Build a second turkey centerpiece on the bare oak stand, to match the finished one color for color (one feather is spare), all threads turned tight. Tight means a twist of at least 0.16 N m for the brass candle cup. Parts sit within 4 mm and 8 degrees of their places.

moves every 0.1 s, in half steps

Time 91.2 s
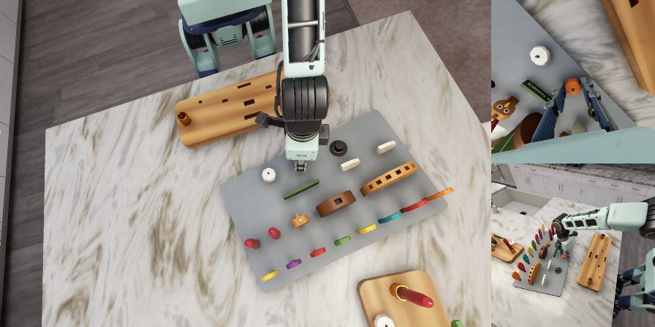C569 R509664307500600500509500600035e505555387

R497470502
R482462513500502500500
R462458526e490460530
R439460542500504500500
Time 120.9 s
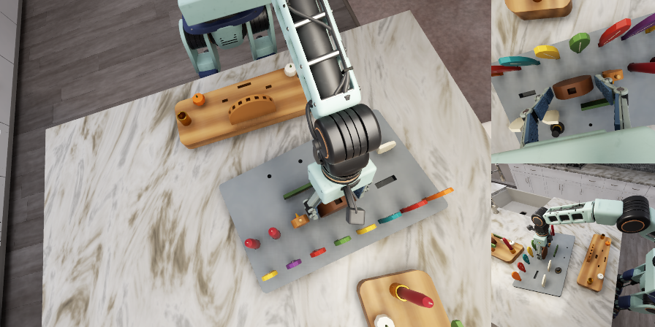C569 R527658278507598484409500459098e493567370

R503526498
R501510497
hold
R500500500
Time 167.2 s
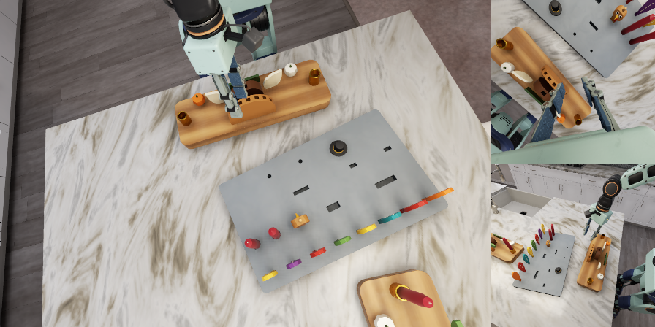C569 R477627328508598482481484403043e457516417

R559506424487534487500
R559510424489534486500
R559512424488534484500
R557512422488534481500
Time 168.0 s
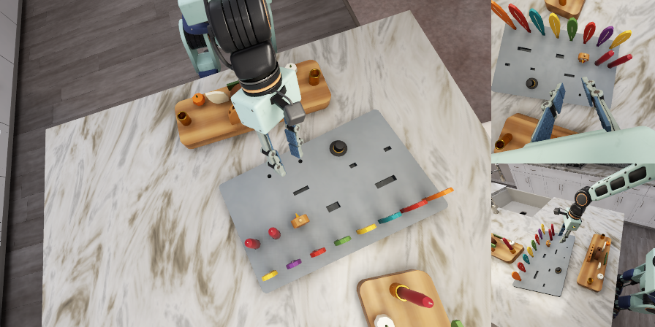C569 R502632295517591463432483428043e470526397

R557518422490532480500
R560520418491532477500
R560522415491532477500
R556526420491528477500e542552458
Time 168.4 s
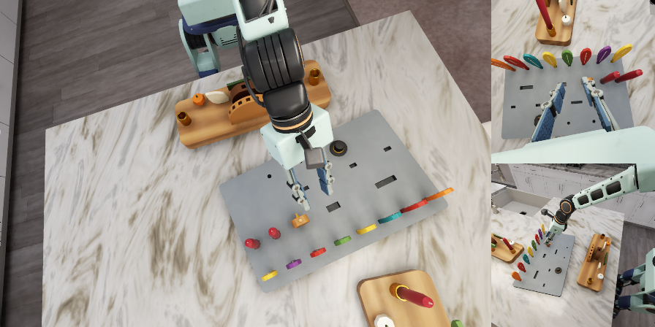C569 R515636277521586453415492447043e478536387

R553528427492524479500e537554458
R544528438494520483500
R527526457496512490500
R513518475497504495500
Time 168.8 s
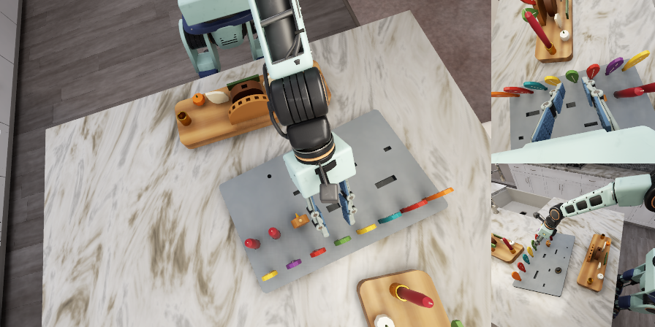C569 R523642266523582449409500458043e485546379

R504508491
hold
hold
R500500500
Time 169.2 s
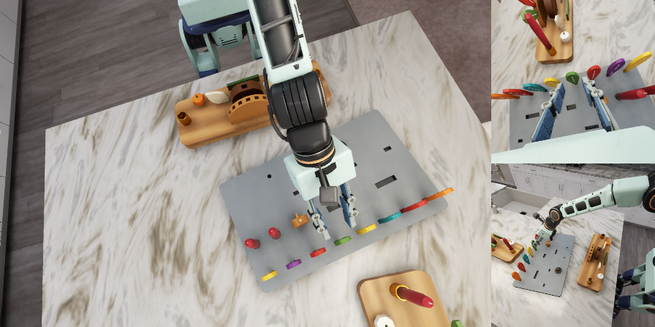C569 R523643265524582448409500458043e484547378

R501504497
R502512492500502500500
R506522487
R511532479
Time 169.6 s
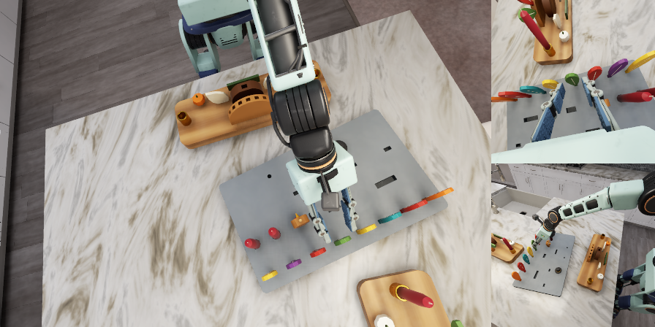C569 R524646263524582448409500459043e485550376

R510534478498500501500
R507530481
R505518490
R502508496
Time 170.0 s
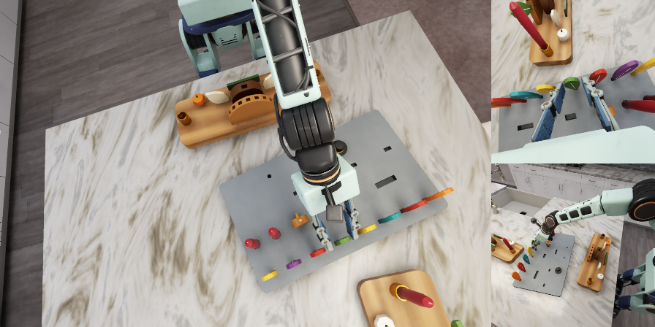C569 R526652260523582447409499459043e487556373

hold
hold
hold
R500500500500500500487
hold
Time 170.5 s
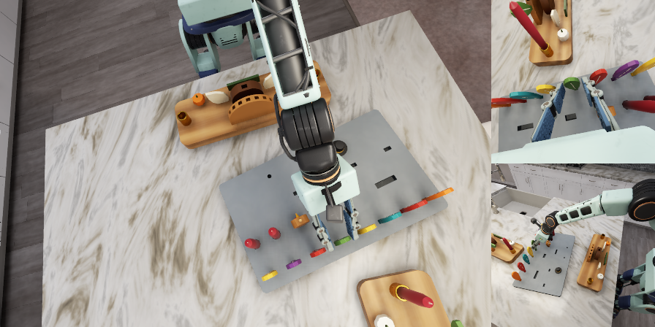C569 R526651260523582447409499459040e487556373

hold
hold
R500500500500500500495
hold
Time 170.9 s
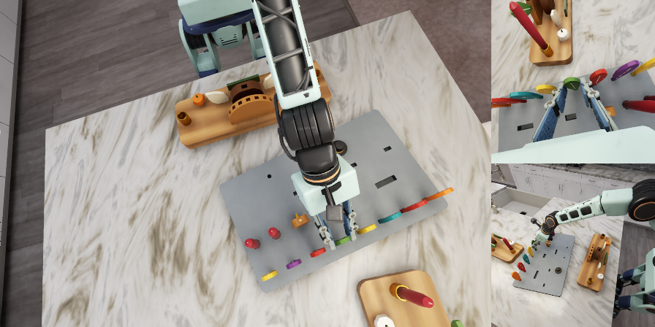C569 R526651260523582447409499459032e487556373

hold
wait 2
Re489500493
Re475498490
R499500498e472498489
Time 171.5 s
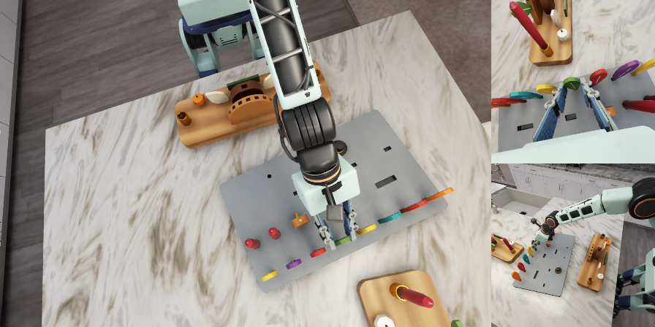C569 R526651260523582447409499459032e485556372

Re474498488
Re475498490
R500494500
R500488500
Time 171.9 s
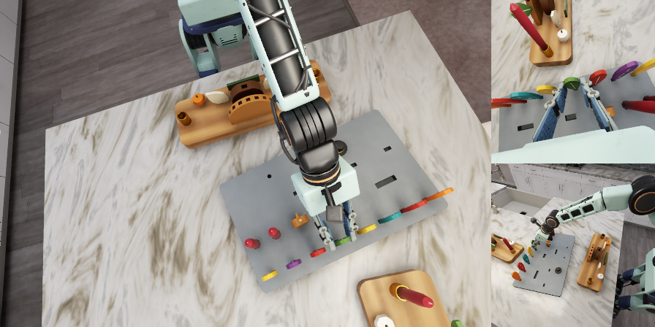C569 R526651260523582447409499459032e480555370

R501478502
R501470502
R499462517498502504500
R496460540496502512500
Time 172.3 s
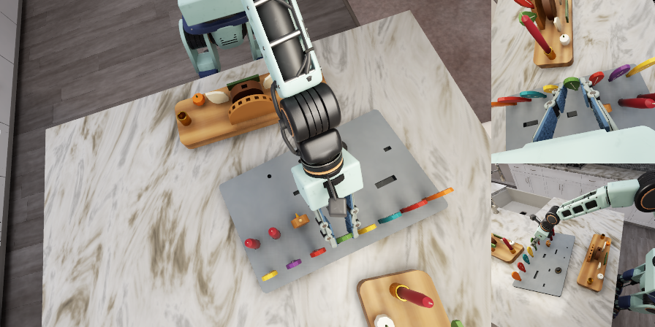C569 R525644262522581446409497459032e480551373

R498466569492502521500
R496474592489504528500
R493482603490506532500
R492488604490506532500
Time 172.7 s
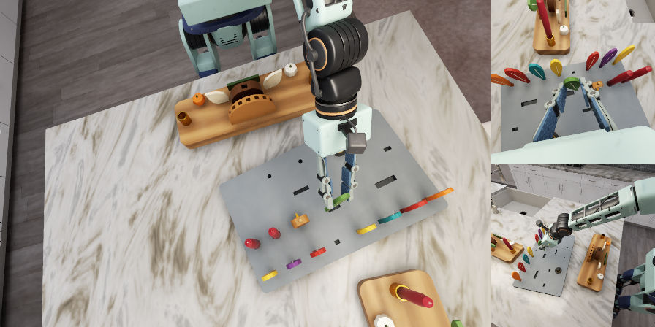C569 R525639282505579440411477462032e493540392

R492492601490508532500
R493494603490508532500
R494494607489506535500
R492496609489506535500
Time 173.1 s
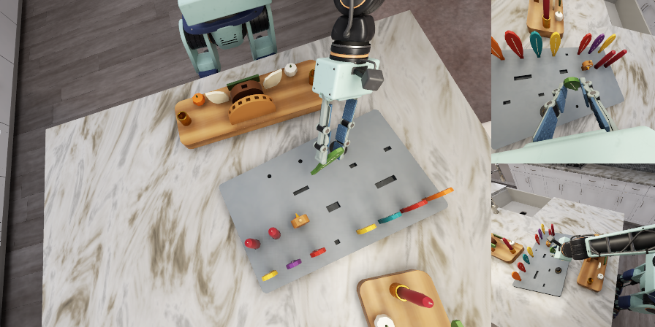C569 R523638305485573434417454468032e510539418

R493496603488508533500
R493498603488508533500
R493498606488506533500
R490496605488506533500
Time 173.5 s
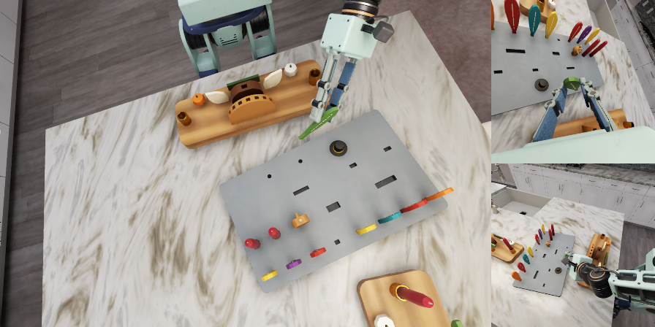C569 R522638328466562429429434476032e521546444

R487500604488508533500
R484502604488508533500
R481506594488508531500
R475508581491506527500
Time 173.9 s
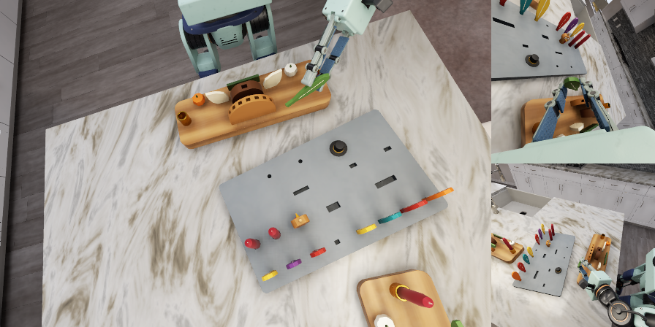C569 R518638349451546426445418485032e524555465

R474512554495506519500
R476514526497504511500
R485510509
hold
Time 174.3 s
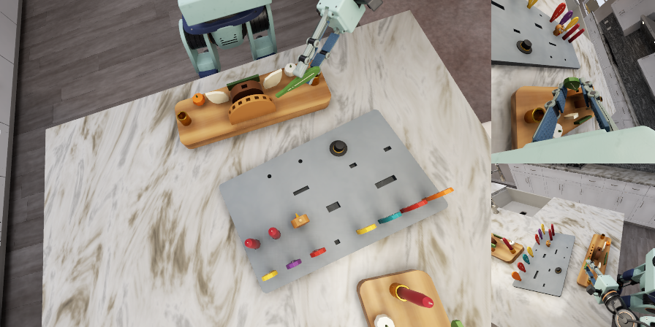C569 R514641354446541426451414487032e524560471

hold
hold
hold
R497502499
R494504499
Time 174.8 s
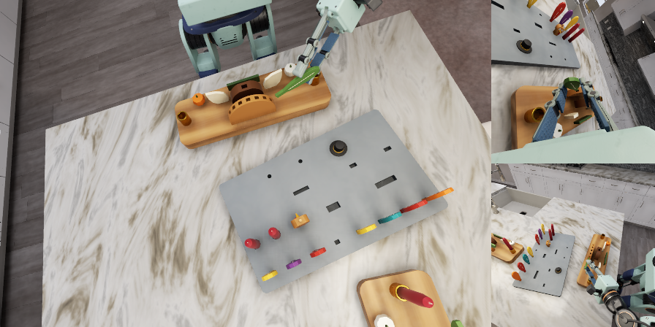C569 R514641354446542427451414487032e524560471

R492506498
R492506498499500503500
R493506497
R494506499
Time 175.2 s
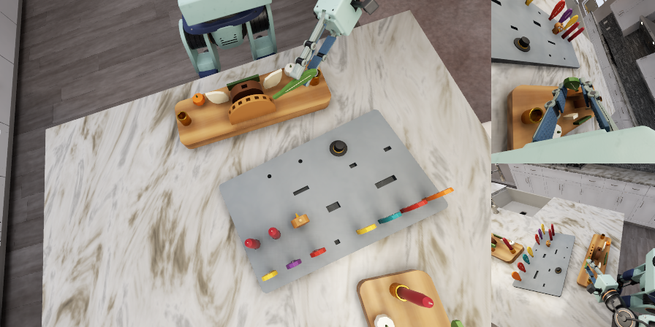C569 R512642354446541426452413488032e525561471

R493506500
R492504498
R492504498
R492504498500502500500
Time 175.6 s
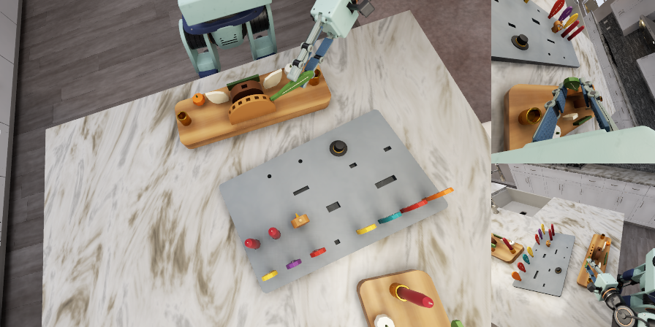C569 R511643353446541426452413488032e525562471

R492506498
R491506496
R491506496
R492504498
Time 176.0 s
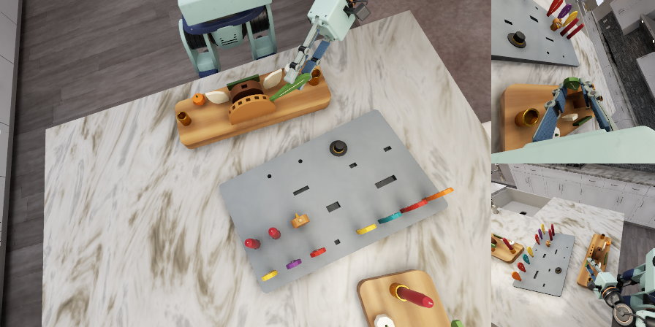C569 R509644353445541427452413488032e526563471

R490504499
R490506499
R492506498
R492506498
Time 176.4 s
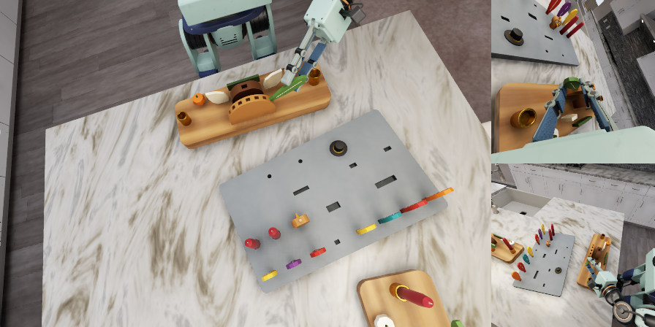C569 R507645352445540427452413488032e526563471

R493504497
hold
hold
R500500500
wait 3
R500500500500500500510
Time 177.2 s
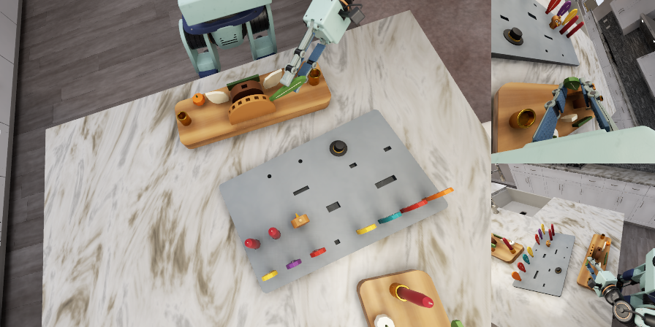C569 R507646352445540427452413488032e526563471

R500500500500500500509
hold
hold
R503498501
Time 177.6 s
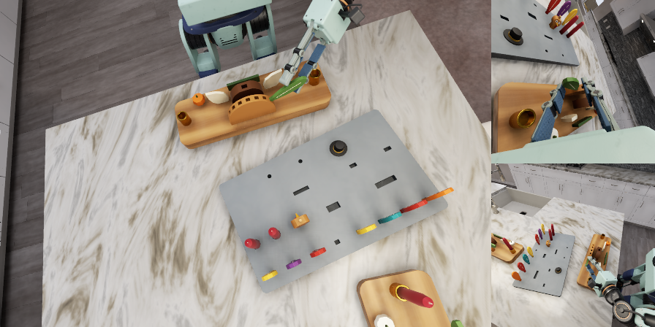C569 R507646352445540427452413488042e526564471

R513492502
R527484502501500497500
R545474489504498491500
R558468471504496483500
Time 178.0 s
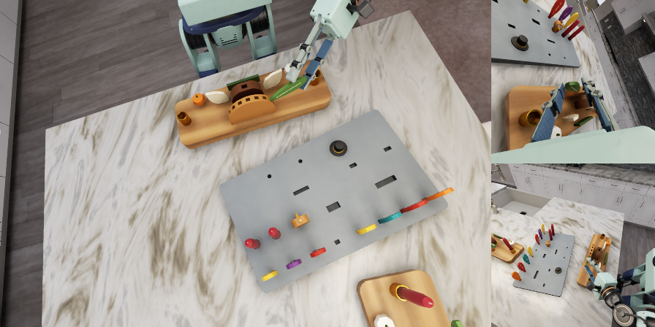C569 R512642352447543427449415487042e525560469

R564464448506494475500
R562466433507492470500
R557470425508492467500
R553474422509492466500
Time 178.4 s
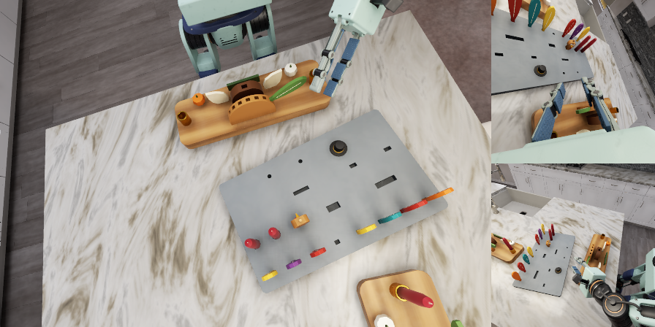C569 R525635339461556427433428480042e522549457

R551480423509492466500
R551484423509490466500
R551492423509490466500
R551498423508492464500
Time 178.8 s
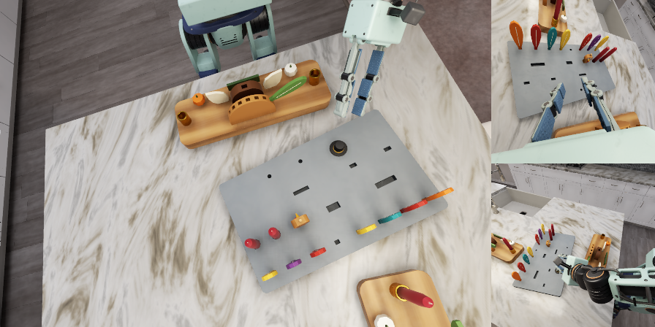C569 R536631322480569430419448472042e516541439

R552506425508492464500
R552510425509490466500
R553516422509490466500
R553524422510492463500
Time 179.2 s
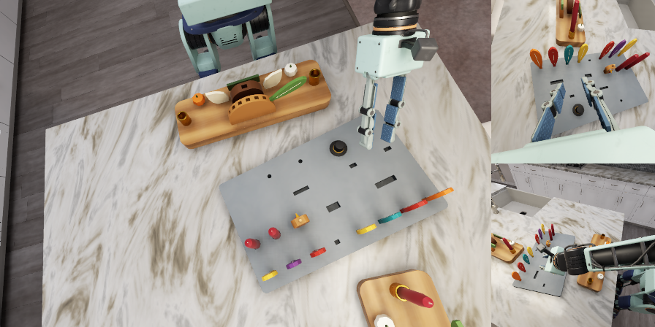C569 R547633305501575434411471465042e511539420

R555530421510492463500
R553534422508492467500
R546536429506492472500
R536536445506494480500
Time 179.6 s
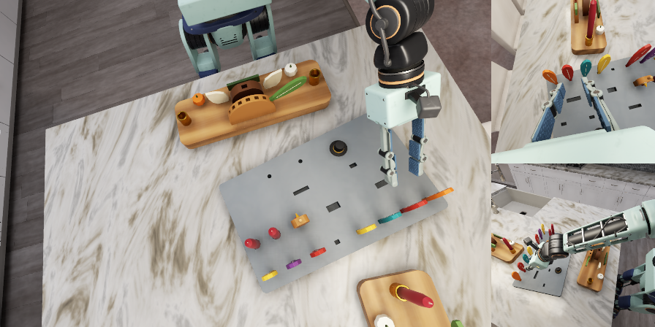C569 R558639288522577439409494460042e504544398

R523530465504496488500
R514524482501498494500
R507514493
R503508501
